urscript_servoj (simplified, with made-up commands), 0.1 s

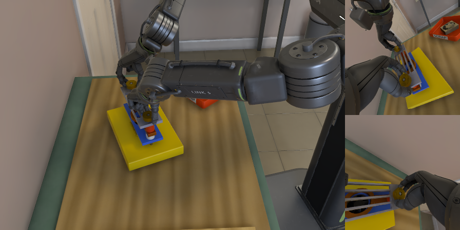R joints 87 22 -112 79 52 -70 102, 628 -127 155, -1 0 -100, 86 -50 -1, 26, tips 11 20 105, 21 60 106, 5 59 105, -9 36 47, -18 35 43. L joints 80 20 -100 62 114 -43 -44, 608 23 155, 0 0 -100, -29 96 0, 41, tips 13 -12 105, 20 -66 105, 5 -66 105, -9 -34 55, -18 -33 50. Torso joints 832. Base. Camera 699 706 757, -16 -73 -66, -97 24 -3
right: servoj([1.5192, 0.3803, -1.9488, 1.3736, 0.9119, -1.2279, 1.7826])
right: rq_move(172)
right: set_thumb([0.011, 0.020, 0.105])
right: set_index([0.021, 0.060, 0.106])
right: set_middle([0.005, 0.059, 0.105])
right: set_ring([-0.009, 0.036, 0.047])
right: set_little([-0.018, 0.035, 0.043])
left: servoj([1.3992, 0.3513, -1.7482, 1.0838, 1.9817, -0.7568, -0.7688])
left: rq_move(125)
left: set_thumb([0.013, -0.012, 0.105])
left: set_index([0.020, -0.066, 0.105])
left: set_middle([0.005, -0.066, 0.105])
left: set_ring([-0.009, -0.034, 0.055])
left: set_little([-0.018, -0.033, 0.050])
set_torso([0.832])
set_base([0.000, 0.000, 0.0000])

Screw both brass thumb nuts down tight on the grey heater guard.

right: servoj([1.5264, 0.4233, -1.9585, 1.4116, 0.8873, -1.1206, 1.6572])
right: rq_move(162)
right: set_thumb([0.012, 0.019, 0.105])
right: set_index([0.021, 0.062, 0.106])
right: set_middle([0.005, 0.061, 0.105])
left: rq_move(126)
left: set_thumb([0.012, -0.012, 0.105])
left: set_little([-0.018, -0.033, 0.049])
set_base([0.000, 0.000, 0.0002])
